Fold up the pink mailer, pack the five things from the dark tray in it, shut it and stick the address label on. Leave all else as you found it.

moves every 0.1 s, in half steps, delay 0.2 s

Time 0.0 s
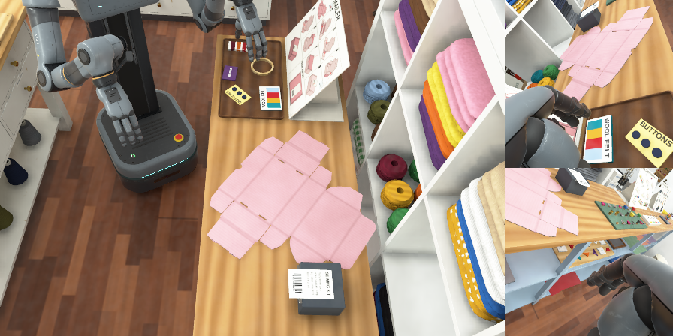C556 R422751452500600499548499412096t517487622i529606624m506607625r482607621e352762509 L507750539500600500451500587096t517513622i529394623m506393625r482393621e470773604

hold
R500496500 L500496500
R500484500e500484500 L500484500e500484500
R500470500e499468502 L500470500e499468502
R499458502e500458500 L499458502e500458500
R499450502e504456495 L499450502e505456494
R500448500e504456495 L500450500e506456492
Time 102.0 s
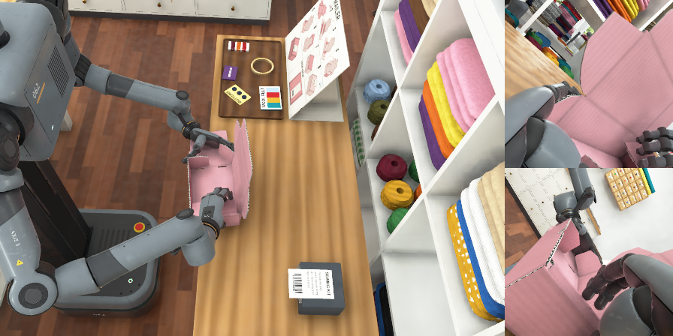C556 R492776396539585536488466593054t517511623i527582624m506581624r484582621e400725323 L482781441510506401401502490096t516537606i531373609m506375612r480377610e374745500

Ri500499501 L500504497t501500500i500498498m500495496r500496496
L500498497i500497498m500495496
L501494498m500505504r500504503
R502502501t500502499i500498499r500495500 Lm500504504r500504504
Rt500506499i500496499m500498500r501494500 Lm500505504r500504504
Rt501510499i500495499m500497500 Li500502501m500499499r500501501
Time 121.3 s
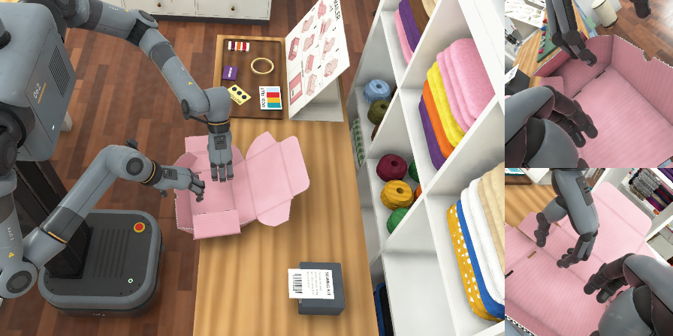C556 R463766405504600500598496517074t517501624i528592625m506593624r483592621e377737335 L487779431501600501483500599036t517479624i526427625m506427625r485427621e425721520

R520552504 L501536498
R531522507 L500522500
R542498508
R551490508 Li500497501
R551494508 Lt499499500
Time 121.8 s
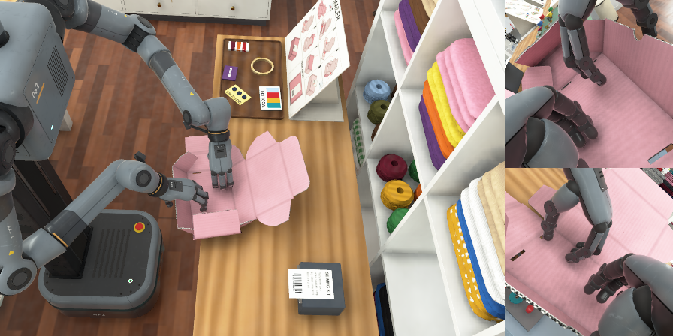C556 R467781406504600500599496517074t517501624i528592625m506593624r483592621e378738337 L487787431502600500483501599035t517480624i526429624m506427625r485427621e424723517

R535516505 Li500496501
R517536501
R508546499t500504501 Li500495501
R507544501
R506530499
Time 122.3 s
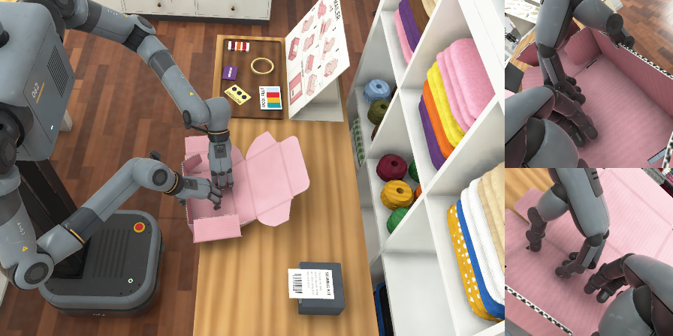C556 R476783408504600500599496517077t517499623i528592625m506593624r483592621e385740341 L487787431502600500483501599035t517480624i526429624m506427625r485427621e424723517

Rt500503500 Li501494501
R501516498i500501500
hold
Rm500502502 Li501493501
Rt500500501m500502502 Lm500500499
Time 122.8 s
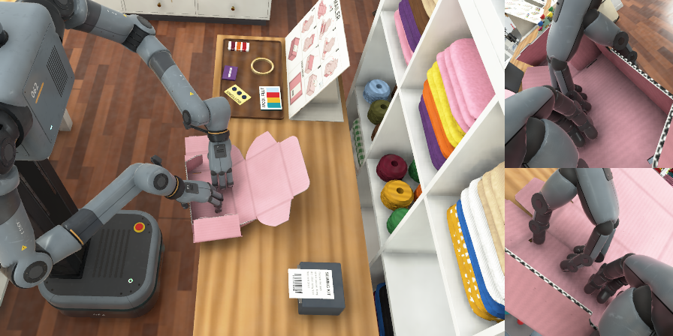C556 R477787408506600500598494516073t517502624i528592625m506591623r483592621e385741342 L487787431502600499483501598035t517480624i526429624m506427625r485427621e424723517

Rt500499500
Rm500503502 L499496504
L499460504i501493501
L499428514496490505500i500498501m500500501
Rm500505502 L493416531489474514500i500504500
L488420547481460520500
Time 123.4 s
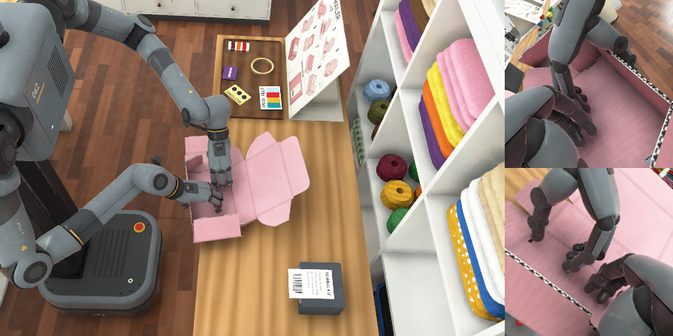C556 R477787408507600501598493516074t517501623i528593625m506590624r483592621e384741342 L486784431501600500483500599038t516479624i526422625m506427624r485427621e424722519

Rm500506501 L487424557477452525500t501502500i500503499m500499500r500499500
Rm500506501 L490448559470448524500t501507500i500495499m500493500r499493500
L496478556465446521500t500513500i501489500m500488500r499488500
Rm500507501 L501500552462446518500t500516500i501484500m500484500r499485500
L504504552461446517500t500518500i502483500m500483500r498483500
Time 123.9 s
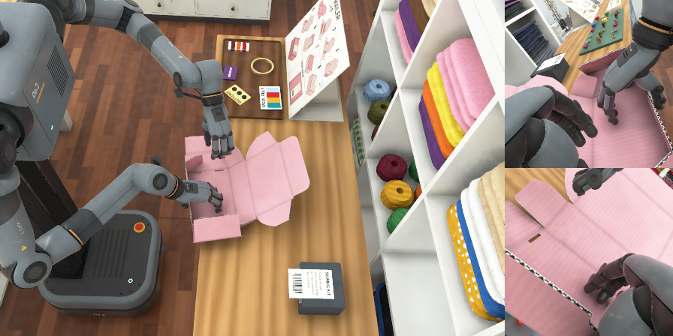C556 R477787408507600500598493516074t517501623i528593625m506591624r483592621e384741342 L482763443488597480448511584040t517481624i526425625m506425625r485425621e411718533

Rm500507501 L501506552461446517500t500517500i502483500m500483500r499486499
L500506551461446517500t500517497i501488499m500483499r499487499
Rm500506502 L501504547462446515500t500516494i502485495m500483496r498484496
L503502541462446515500t500517493i502485493m500485494r498484495
L507500536463454524500t500516492i502483490m500484490r498485493
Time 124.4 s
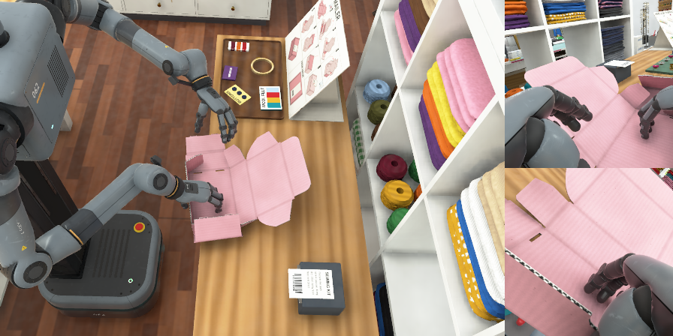C556 R477787408507600500598493516075t517501623i528593625m506593624r483592621e384741342 L482762456494581441412523540095t517509623i529398625m506398625r483401621e387722538

Rt500501501 L512496530465466533500t500513491i502484490r498485491
Rm500506501 L517492527466478545500i501489491m500491493r499491494
L521488525466490555500i501494495m500496497r499494496
Rt500502500i500499500m500502500r500497500 L528484523466496558500
Rt500509501i500494501m500497500r500495500 L532482521466498558500
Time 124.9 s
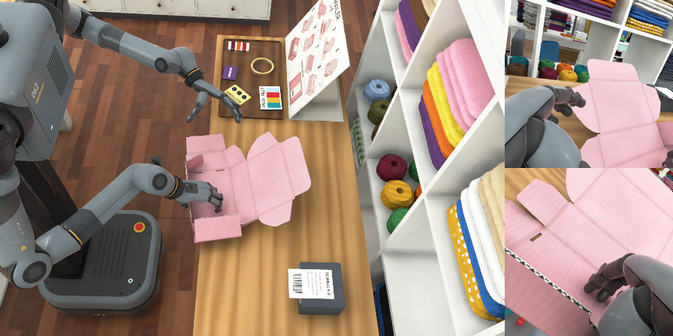C556 R477787408507600500598493516076t517501624i528593625m506594625r483592621e384741342 L483760465503557418400503499096t516531611i531378613m506376614r480377610e374726534

Rt501519500i499489501m500494500 L535486523465498559500
Rt501522499i499488500m500492500 L538492523465498556500
Rt500512499i499491500m500494500 L544496525465496556500
Rt500507499i500493500r500498500 L545500527466498558500
Rt500502500i500496500m500497501 L533502519477498541500
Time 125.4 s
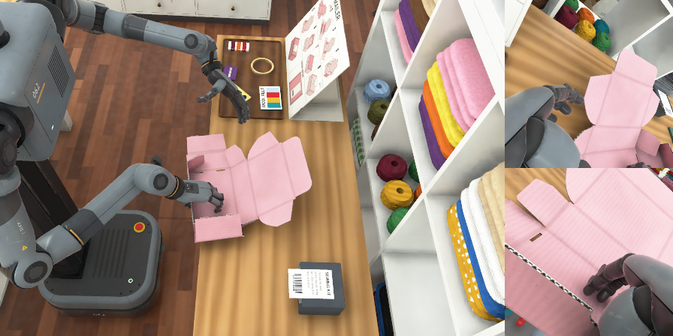C556 R477787408507600501598493517064t517510625i527589625m506593624r484588621e384741342 L491755471483521404413450504096t516532610i531376611m506375612r480374609e389724536

Rt500499500i500498500m500498501 L516502508492500516500
Rt500498500i500499500m500500501
Rt500498500i500501500
Rt500497500
Rt500497500i500501500 L503504500
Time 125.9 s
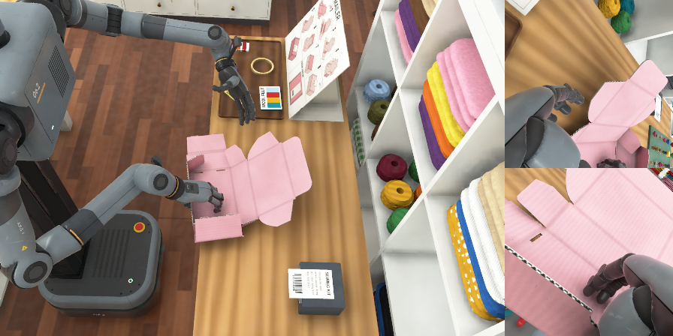C556 R477787408507600501598493517065t517508624i527588625m506591624r484586621e384741342 L497754475481498402431429515096t516532610i531376611m506375612r480374609e400724533

R500516497
Rt500498500m500500501 L504506501
L504506501
hold
Ri500502500
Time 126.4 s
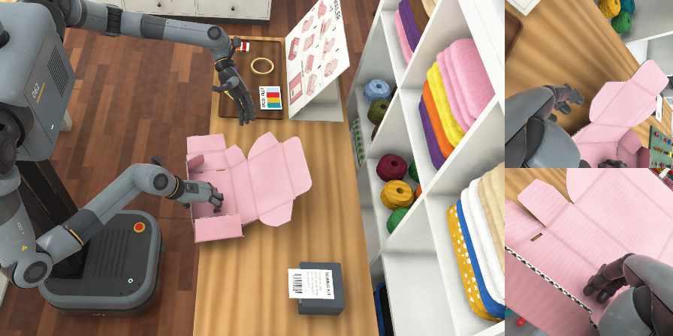C556 R477787408507600501598493517070t517503624i527588625m506591624r484586621e384741342 L497754475481498402431429514096t516532610i531376611m506375612r480374609e400724533

L504502498
L507506495499498502500
L530526476491498514500
L558546451486498527500
L563548435484498529500
L554542428488496524500
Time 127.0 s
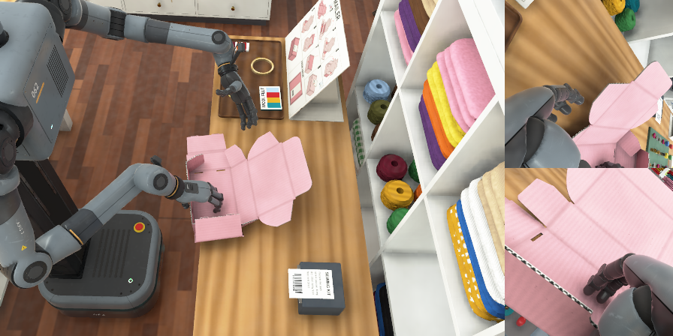C556 R477787408507600501598493517071t517503624i527589625m506592624r484586621e384741342 L499757473482495402434427516096t516532610i531376611m506375612r480374609e403725531

L532526423494498513500
Rm500501501 L515510422
L502502424501498498500
L493500432502498494500
L475498451506500487500
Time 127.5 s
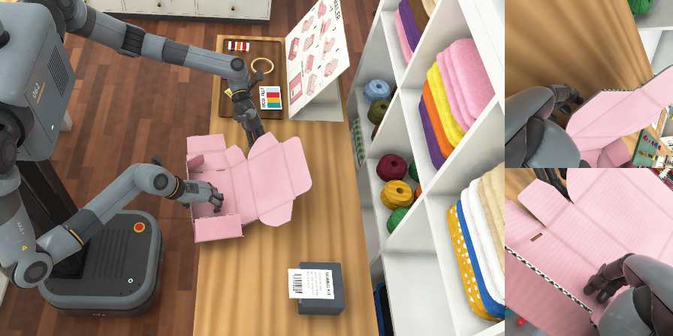C556 R477787408507600501598493517071t517502624i527590625m506591624r484586621e384741342 L510765451485483403447419523096t516532610i531376611m506375612r480374609e418729516

L457494470508500478500
L447494486511500468500
L445496489513500459500
L446504490514498452500
L447516493512498450500i500500499
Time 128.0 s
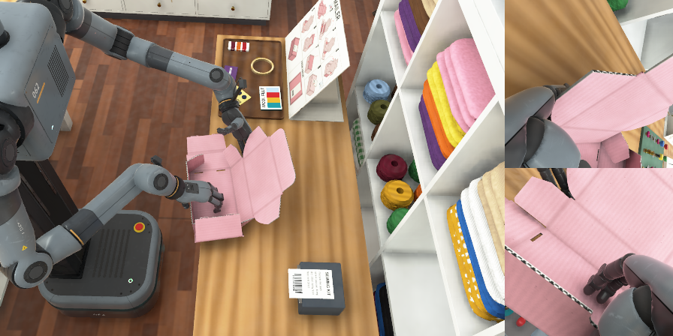C556 R477787408507600501598493517071t517502624i527590625m506591624r484586621e384741342 L500763442483494402430430517096t516532610i531376611m506375612r480374609e408733518

L450526495509498451500
L456530497506496451500
L466534501503498456500
L475538503499498460500
L481542505496500463500
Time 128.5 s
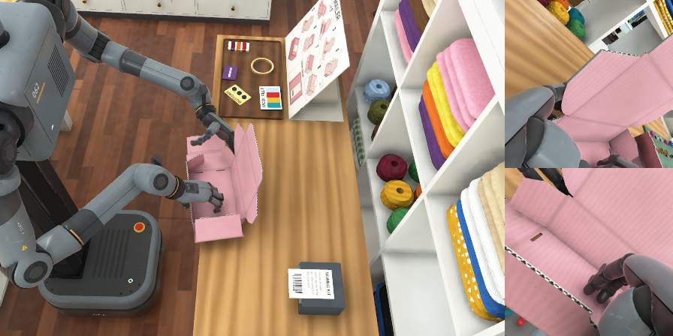C556 R477787408507600501598493517071t517502624i527590625m506591624r484586621e384741342 L486769441488511401406468508096t516532610i531375610m506375612r480374609e388737519

L482542503498498465500i500500501
L487530497496490473500
L493516489493482487500i500502502
L496510486492478494500
L497506485492478494500
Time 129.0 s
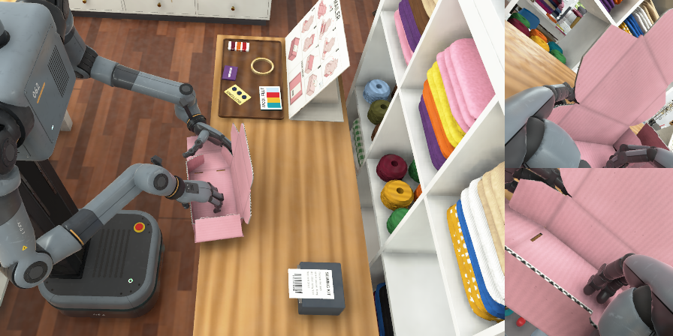C556 R477787408507600501598493517071t517502624i527590625m506591624r484586621e384741342 L481778441497511401400498502096t516532610i531373610m506375612r480374609e379743507

L500504484491478495500i500503502
L504504485491480498500e480504471
L506504489494488501500e492502488
Lt500498501i500502501e498502496
Lt500497502
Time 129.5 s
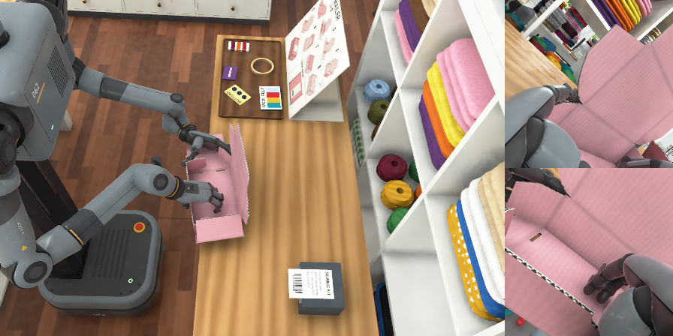C556 R477787408507600501598493517072t517502624i528590625m506592624r484586621e384741342 L481779439516505401401501484096t517533609i531375611m506375612r480374609e370745497

L503500493t500496503
hold
R499516502499504507500e507500503 L508500494500502500500t500495504
R499514504499510507500 L514500496500508500500
R499514504499512507500 L518500497500510500500t500494504
R499514504501512506500t500499500i500502500m500500501r499507500 L520500498500512500500i500502501
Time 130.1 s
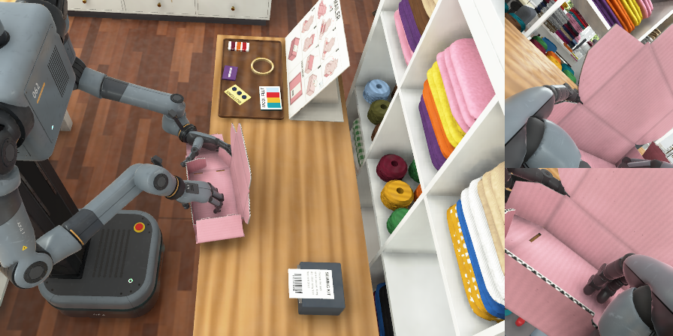C556 R477787408507600500599493515072t517503624i527590625m506592624r484586621e385741342 L482779439516504401401501484096t517534608i531375611m506375612r480374609e371745497

R496512505501512506500t500498500i500502500m500500501 L520500498501512498500t500494504
R496512505501512506500i500502500 L518500497501512498500t500494504
R498512506501510506500 L517498498502512501500t499494504
R498512506502510507500m500497501 L518498500502512501500
hold
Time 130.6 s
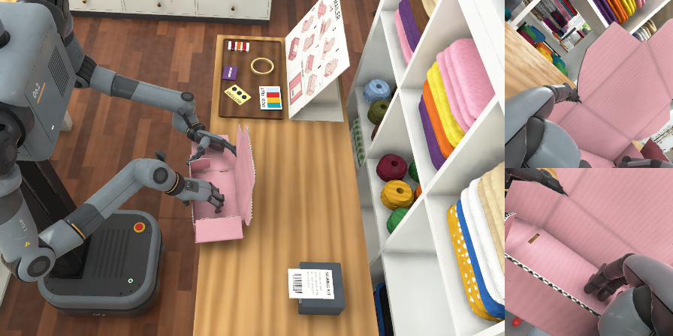C556 R477787409507600500600493503076t517501624i528592625m506595624r483592621e384743346 L485779438505503400400502495096t517532609i531375611m506375612r480374609e379745499

R499514502501502506500
R497516500m500495502 L503498497501502498500t500498501
Rt500501499 Lt500499501
hold
Rm500494501 Lt500501500
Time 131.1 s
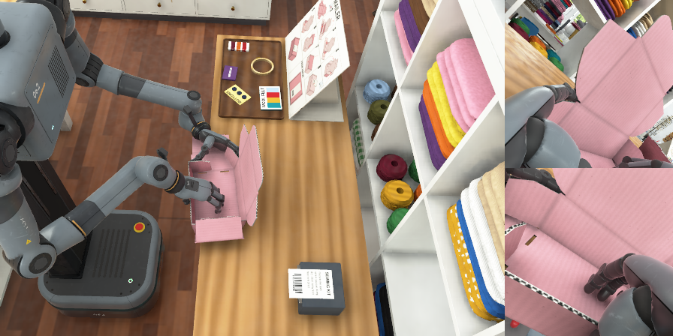C556 R478787410507600500600493499077t516501624i528593625m506595624r483593621e384743348 L487779439500504400400501500096t516529612i531376611m506375612r480374609e383745501

Rt501500500 Lt501501499
Lt501501499
Rm500494501 Lt501501499
Lt500501499i500501500
Lt500501499
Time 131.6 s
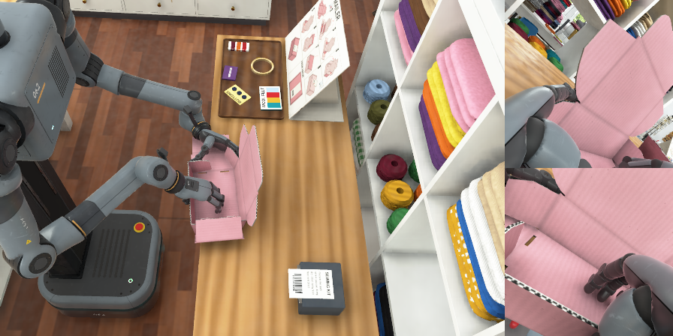C556 R478787410507600500600493499076t516501623i528593625m506594624r483593621e384743348 L487779439500504400400501500096t517530611i531376611m506375612r480374609e383745501

Rm500493502 Lt500501499
hold
L498498499t500505497i500497498m500497498r500497497
Rt502501501m500493501 L489498501500502500500
Rm500493501 L482498503t500506496i501494496m500495496r500496496
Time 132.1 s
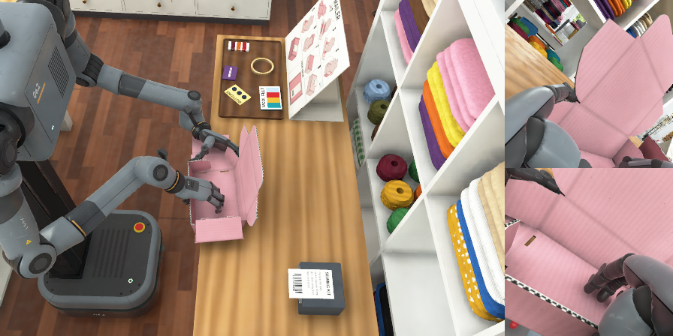C556 R478787410508600500600492499076t516501623i528593625m506594625r483593621e384743348 L487779439500504400400501500096t517531610i531376611m506375612r480374609e383745501

R494516501 L479498506501502498500t500503498i501495496r500497497
L482498506m500497497
Rm500492501
L498500499500498500500
L501500493498492499500
